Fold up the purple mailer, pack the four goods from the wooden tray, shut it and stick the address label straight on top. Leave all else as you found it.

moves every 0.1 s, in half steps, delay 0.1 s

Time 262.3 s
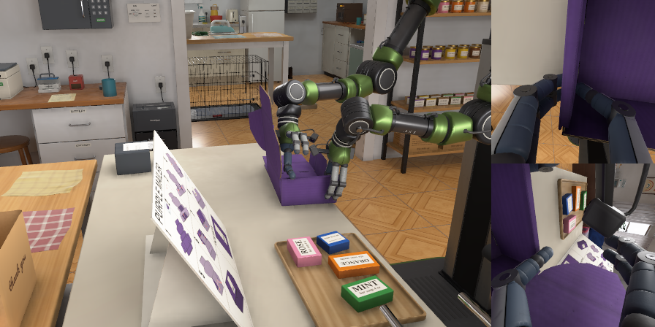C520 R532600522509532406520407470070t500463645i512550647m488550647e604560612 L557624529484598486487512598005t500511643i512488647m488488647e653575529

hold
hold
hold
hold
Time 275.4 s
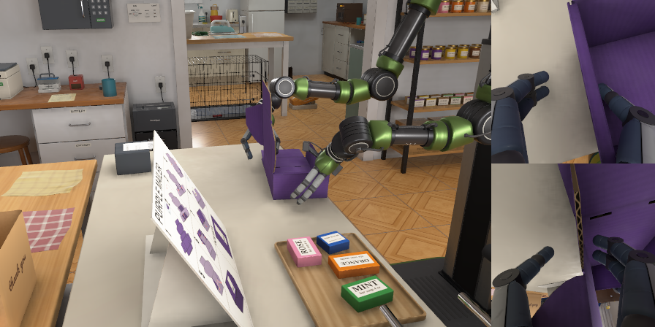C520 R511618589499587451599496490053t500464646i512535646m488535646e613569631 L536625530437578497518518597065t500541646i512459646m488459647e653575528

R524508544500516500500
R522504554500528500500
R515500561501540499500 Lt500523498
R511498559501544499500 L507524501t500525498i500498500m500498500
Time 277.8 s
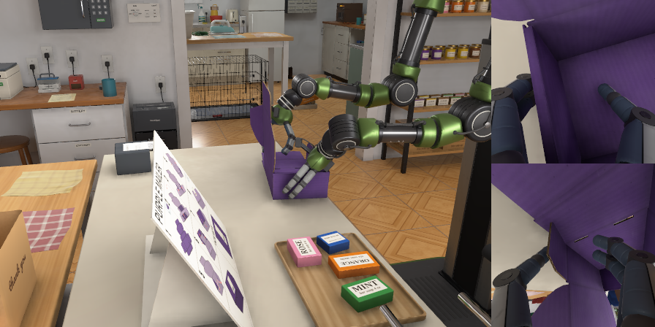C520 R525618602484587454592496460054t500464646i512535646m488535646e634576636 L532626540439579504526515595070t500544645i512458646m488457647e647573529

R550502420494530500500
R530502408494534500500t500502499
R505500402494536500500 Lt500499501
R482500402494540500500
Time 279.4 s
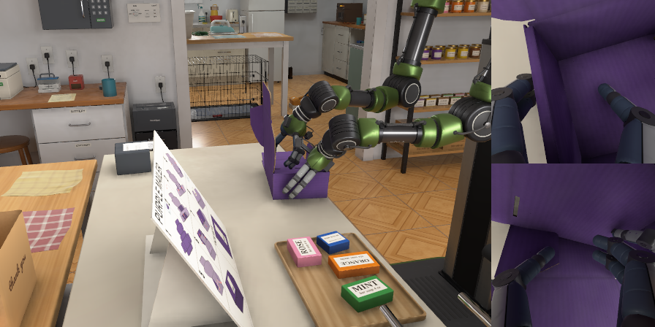C520 R526617573464584459566493426052t500465645i512535646m488535646e631575627 L532626540438579504525515596070t500544645i512458646m488457647e647573529

R582458571501470504500t500498500
R601442597501462507500t500498501
R614438612500462508500t500499500
R625446615497462508500 Lt500498502
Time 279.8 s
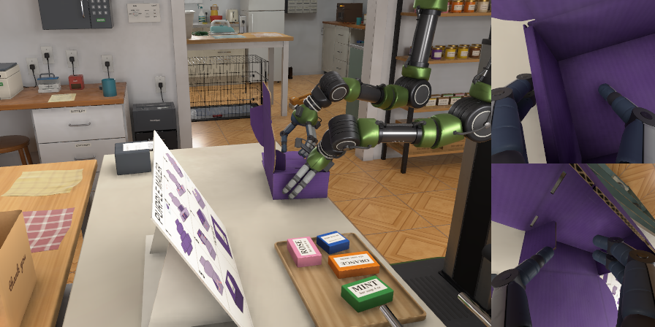C520 R539610585469583455578495437054t500464645i512535646m488535646e643577635 L532626540438579504525515596070t500544645i512458646m488457647e647573529

R637468607497468508500t500501500
R641498594497474506500
R621532569499482504500
R583566539
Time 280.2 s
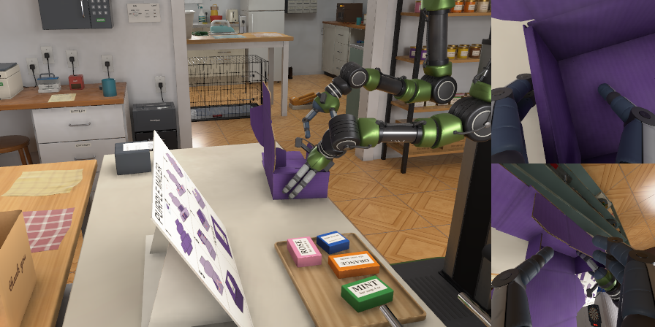C520 R561606602474581448588498452053t500464645i512534646m488535646e669576644 L532626540438579504525515595070t500544646i512458646m488457647e647573529

R532580513
R483578494
R444558480
R418534466
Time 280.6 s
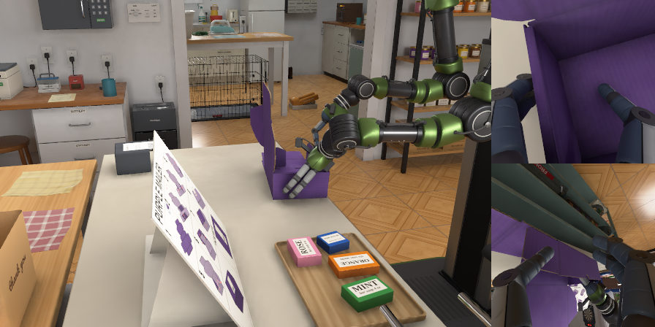C520 R567617604475581447589498454053t500464646i512534646m488535646e681573646 L532626540438579504525515596070t500544646i512458646m488457647e647573529

R415516446t500503500i500498500m500498500 Lt500499501
R427504423t500506499i500495500m500496500
R450500406t500510498i500492499m500492499
R472500398t500513497i500490498m500489498
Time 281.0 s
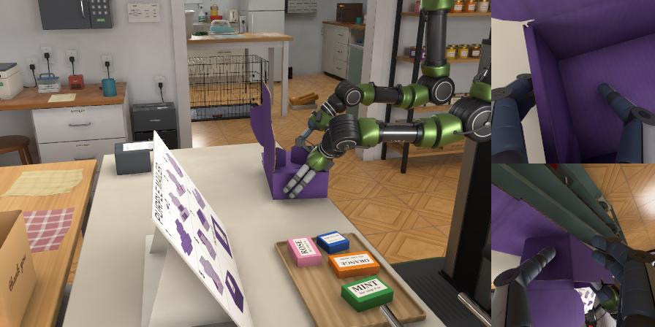C520 R554620596475581447589498454048t500467645i512532646m488533646e667576644 L532626540438579504525515596069t500544646i512458646m488457647e647573529

R491500414t500510498i500492499m500491499
R503502443t500506499i500496499m500496499
R509502475t500505500i500495500m500496500
R511502494t500506499i500495499m500496499
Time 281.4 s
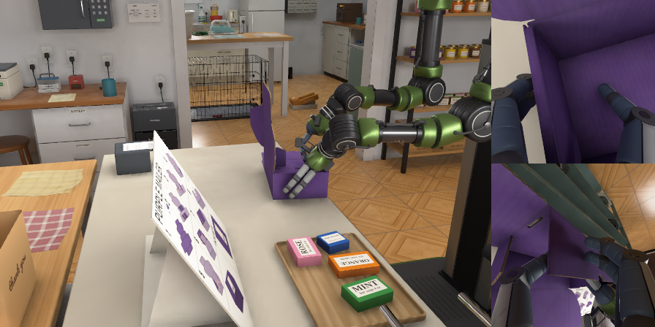C520 R552620583475581448589498454029t500477643i512524645m488523645e659577643 L532626540438579504525515596070t500544646i512458646m488457647e647573529

R510502501t500508498i500493499m500493499
R506502503t500509498i500493499m500493499
Ri500494499m500494499
Rt500508499i500495500m500495500
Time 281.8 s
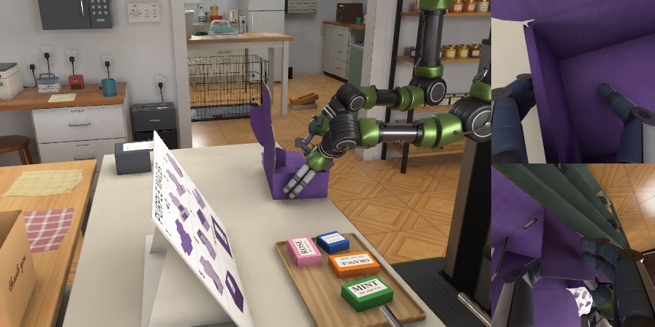C520 R554620583475581447589498454017t500482643i512516644m488517644e660577643 L532626540438579504525515596070t500544646i512458646m488457647e647573529

Rt500508498i500496500m500496500
Rt500508498i500497500m500495500
R499502499t500509498i500496500m500494499 Lt500500501
Rt500509497
Rt500510497m500493498
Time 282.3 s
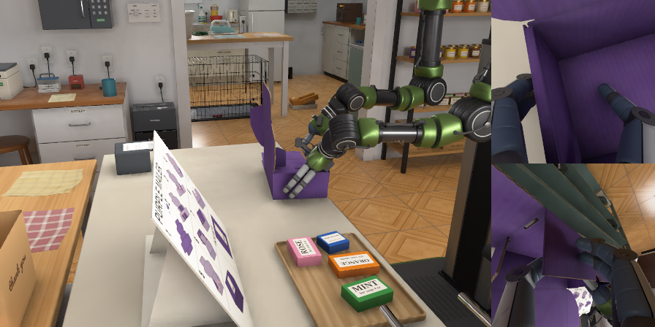C520 R554620583475581447589498454013t500484644i512512644m488515645e660577643 L532626540438579504525515596070t500544646i512458646m488457647e647573529

Ri500498499m500492498
Rt500508497m500493498
Rt500503499i500499500m500497499
Rt500499500i500501501m500501500
Rt500498500i500503501m500502500
Rt500497500i500505500m500503500
Rt500496500i500506500m500504500
Rt500494500i500510501m500505500
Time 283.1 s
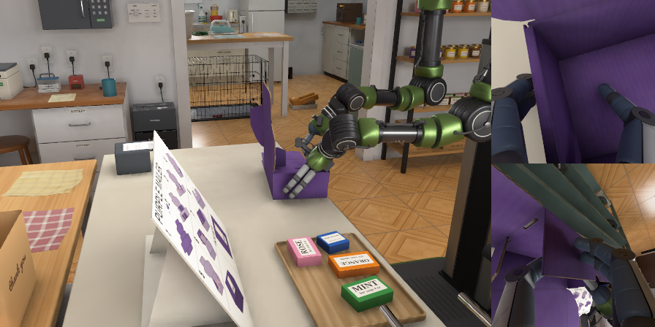C520 R554620583475581447589498454015t500482644i512511644m488517645e660577643 L532626540438579504525515596070t500544646i512458646m488457647e647573529

Rt500493501i500510502m500505501
Rt500493501i500508502m500504501
Rt500494501i500505501m500503501
R497498500t500494501i500506501m500504501
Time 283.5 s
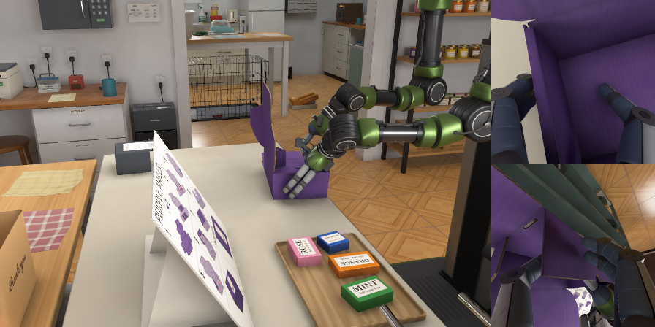C520 R554620583475581447589498454032t500473645i512522646m488523646e660577643 L532626540438579504525515596070t500544646i512458646m488457647e647573529

R496468501497512494500t500495501
R491430503493528487500t500495500i500505500m500504500
R491408511483552477500i500503500m500503500
R493410521473576467500i500503500m500503500
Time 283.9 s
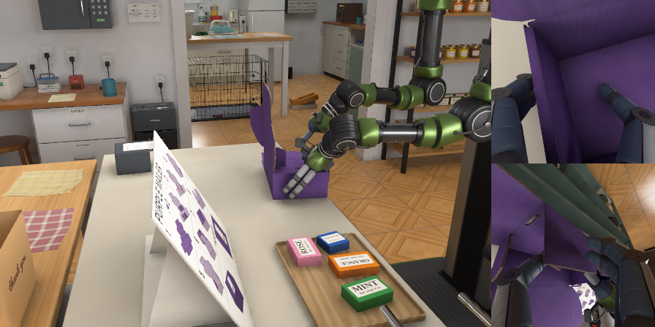C520 R553616583474581448586495449042t500467646i512526646m488526647e659577643 L532626540438579504525515596070t500544646i512458646m488457647e647573529

R498432533462596459500
R503456540455610454500t500502500i500502500m500502500
R507474547451616453500t500503500m500502500 Lt500499501
R507484550449616452500i500502500m500502500
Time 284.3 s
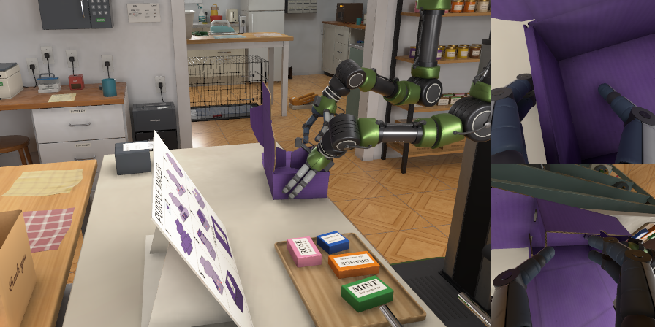C520 R553603588464577447550468419046t500465646i512529646m488529647e655578641 L532626540438579504525515596070t500544646i512458646m488457647e647573529

R504496555447616454500
R502506562442614456500t500499500i500502500m500502500
R500520571437614461500t500499500
R497530576432612466500i500502500m500502500
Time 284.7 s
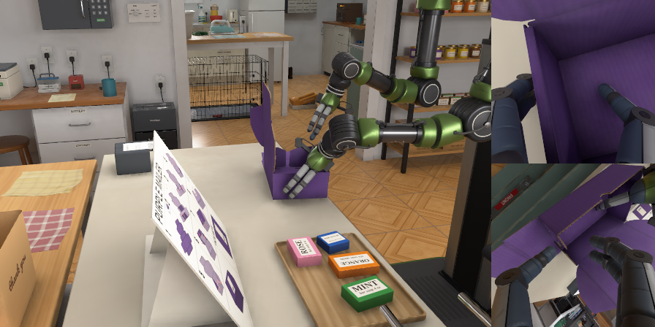C520 R554601596450572452483438424046t500468646i512531646m488530647e654578640 L532626540438579504525515596070t500544646i512458646m488457647e647573529

R494538579429612468500t500499500
R492542583428612470500t500499500
R494552582425612473500m500501500
R497564582424610477500
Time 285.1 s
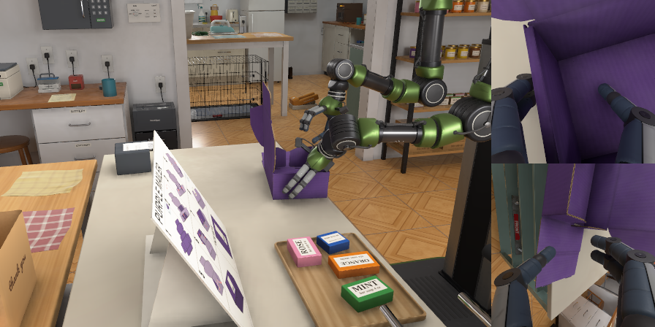C520 R553606609434565462437425479048t500467646i512532646m488532647e660577640 L532626540438579504525515596070t500544645i512458646m488457647e647573529

R499580582422610481500
R505594582419608487500
R501604575425600492500
R495606564432590497500
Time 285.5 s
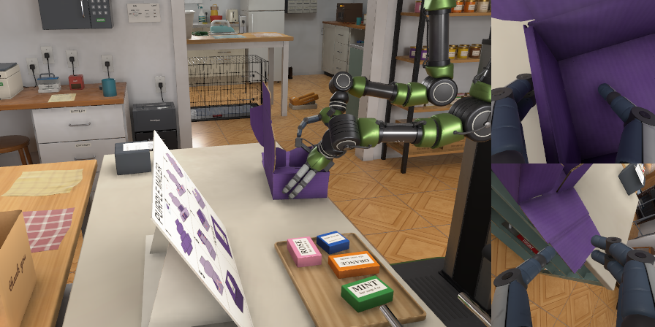C520 R552618623423561479439440551049t500466646i512532646m488533647e670576638 L532626540438579504525515596070t500544645i512458646m488457647e647573529

R493582544452564500500
R494550525
hold
R499508501497504500500
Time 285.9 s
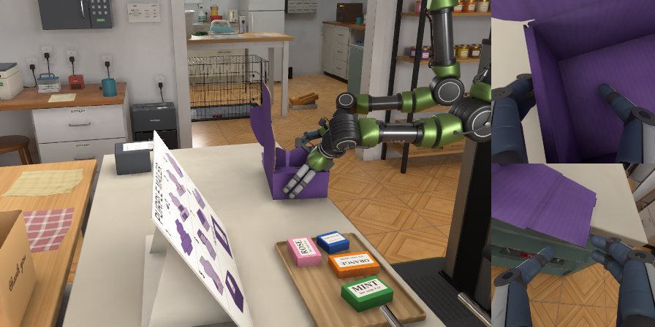C520 R551632632418557493467463587049t500466646i512532646m488533647e673575635 L532626540438579504525515596070t500544645i512458646m488457647e647573529

hold
hold
R469496505493504501500
R446486511486508503500
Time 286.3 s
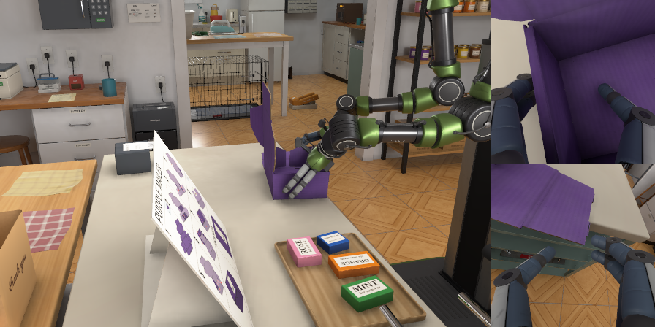C520 R551633632418557494468464588049t500466646i512532646m488533647e673575635 L532626540438579504525515596070t500544645i512458646m488457647e647573529

R443456514480506500500
R463428508477502497500t500499500i500501500m500501500
R477404497480496494500
R485396484483492491500t500498500i500502500m500502500
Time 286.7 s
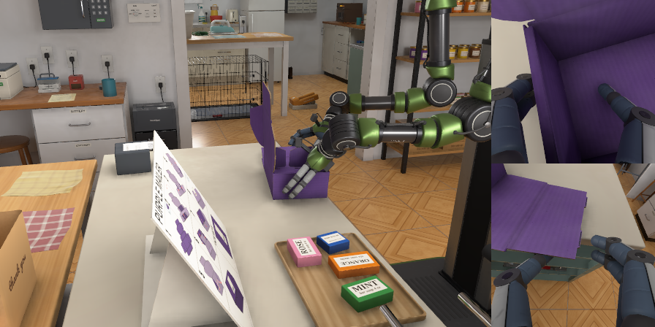C520 R544627634418556491471473592050t500466646i512533646m488533647e667576635 L532626540438579504525515596070t500544645i512458646m488457647e647573529

R485396467489488489500
R483404452492486486500t500498500i500503500m500502500
R482414433493488484500t500498500m500502500
R482426419492492483500t500497500m500502500
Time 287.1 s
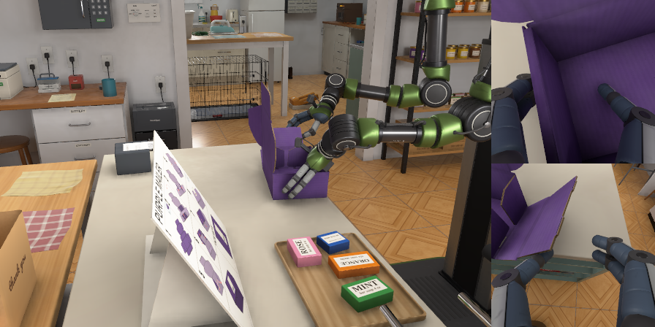C520 R542610630422560482465482592054t500463646i512534646m488534647e663577636 L532626540438578503525516596070t500544645i512458646m488457647e647573529

R484442407492498483500m500502500
R486458398490504484500i500501500 Lt500500501
R488476394490512484500
R489494395487520482500m500501500
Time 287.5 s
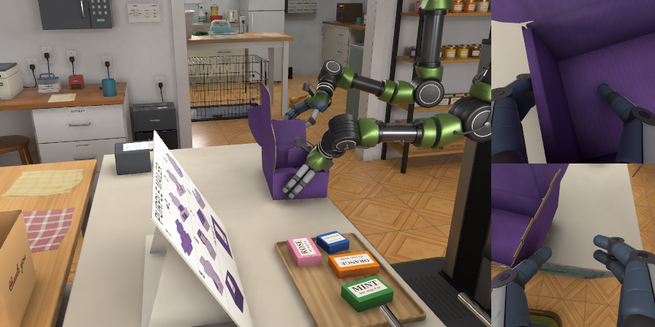C520 R540600616428566478461489592058t500461645i512536646m488536647e657578639 L532626540438578503525516596069t500544646i512458646m488457647e647573529

R488522405480538477500
R489548421473554473500m500499500
R489564443472558472500t500504500i500497500m500497500
R490564462475550474500t500500501i500500501m500499500
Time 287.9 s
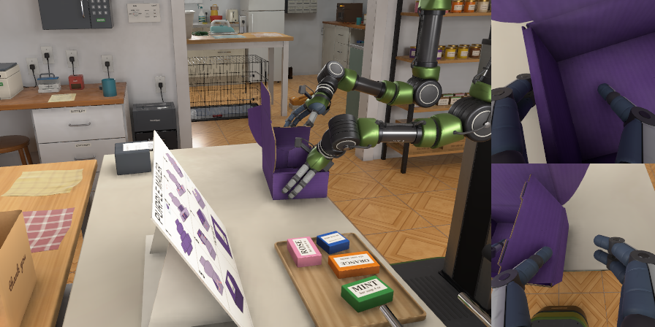C520 R538602601433572484479502598056t500463645i512536646m488537647e655578640 L532626540438578503525516596069t500544646i512458646m488457647e647573529

R492550477483534483500 Lt500501501
Rt500496500i500501500m500501500
Rt500497500
Rt500497500
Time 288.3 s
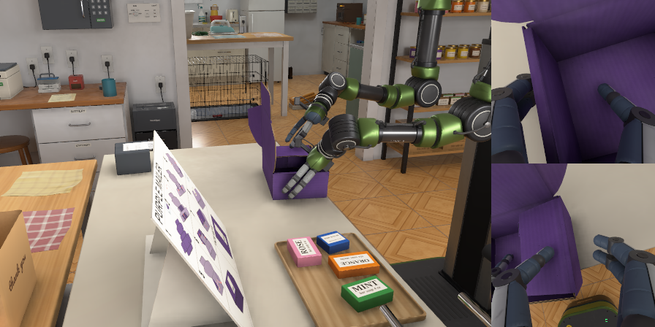C520 R537610596439578490502515599055t500464646i512536647m488535647e654578640 L532626540438578503525516596070t500544646i512458646m488457647e647573529

hold
hold
R485512479487486496500t500502500i500498500m500498500
R472520457480474494500t500508499i500494500m500494500
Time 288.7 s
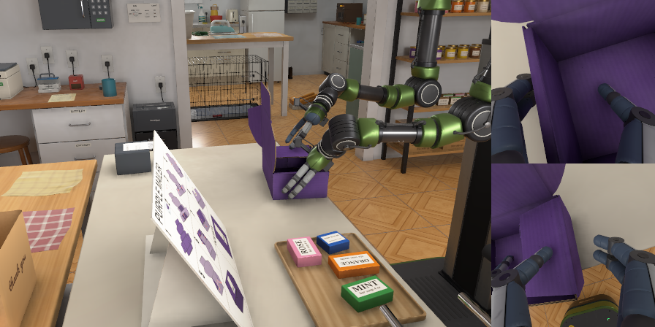C520 R537610596439578490503515599057t500462645i512536646m488536647e654578640 L532626540438578503525516596070t500544646i512458646m488457647e647573529

R465526456494476494500t500516497i500489498m500489498
R466530466518486499500t500518496i500487498m500487498
R470534479534494503500t500498501i500501500m500502500
R475536489537498503500t500494502i500503501m500502501
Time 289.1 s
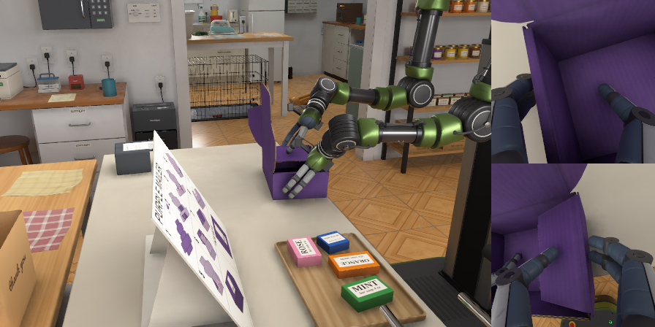C520 R532614589442579480492519598036t500474643i512527645m488528645e646578638 L532626540438578503525516596070t500544646i512458646m488457647e647573529

R480538497534498503500t500491503
R483538503527500502500i500497501m500501501
R490534507521500502500t500506499i500497500m500496500
R493528510516500502500i500497500
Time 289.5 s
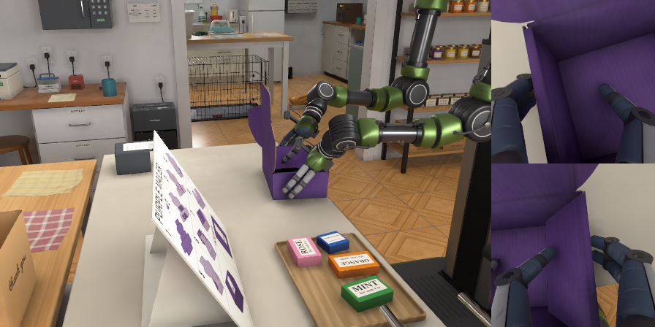C520 R529619588441581495491500600046t500467646i512530646m488531647e642577636 L532626540438578503525515596070t500544646i512458646m488457647e647573529

R496522510508500500500t500508498i500498499m500496499
R497518511501500499500t500506499i500497499m500497499
R497516511494500500500m500497500
R499514513487500499500i500497500m500498500
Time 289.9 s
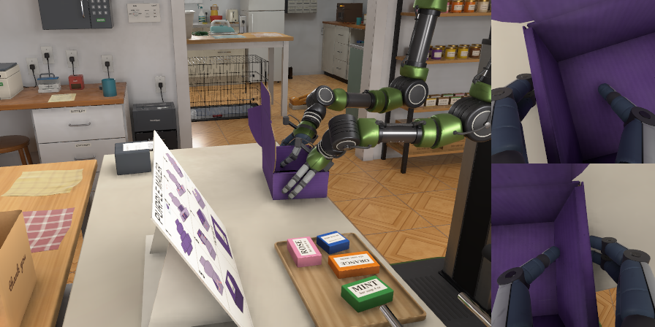C520 R528623590441581500491494599036t500474644i512526646m488527646e641577635 L532626540438578503525515596070t500544646i512458646m488457647e647573529

R499510513479500498500t500504500i500497500m500497500
R497506514472500497500t500505499i500497500m500497499
R497504514472500497500t500507499i500496500m500496499
R496504513475500497500t500508498m500496499
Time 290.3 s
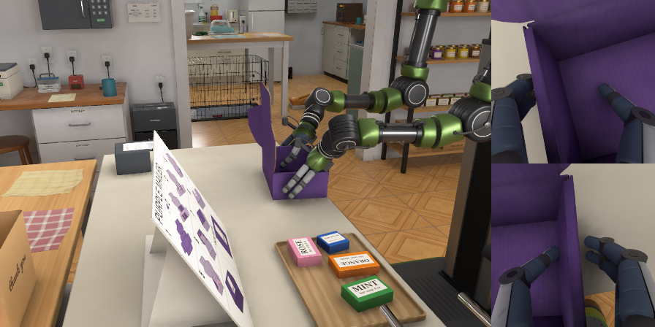C520 R528624592442581491491504599032t500474645i512523646m488524646e642577636 L532626540438578503525515596070t500544646i512458646m488457647e647573529

Rt500510498i500496499m500496499
R497502506492502500500t500511497i500496499m500496499
Rt500512497
Rt500512497i500497500m500497500
